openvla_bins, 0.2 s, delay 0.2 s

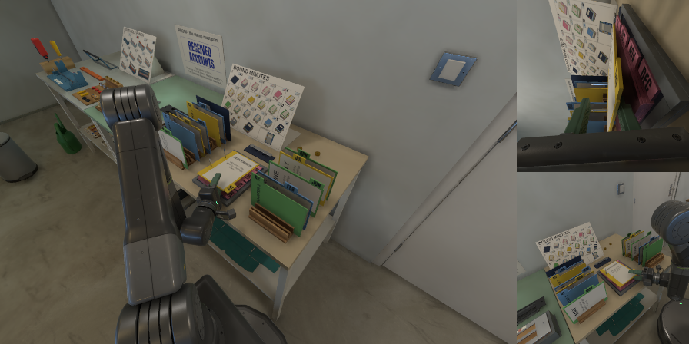R -147 33 841, 16 -65 74, 9 75 65, 37. Base. Head -44 45. Camera 1463, 0 -71 -71

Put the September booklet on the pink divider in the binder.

133 142 112 128 128 128 87 128 128 128 128 128
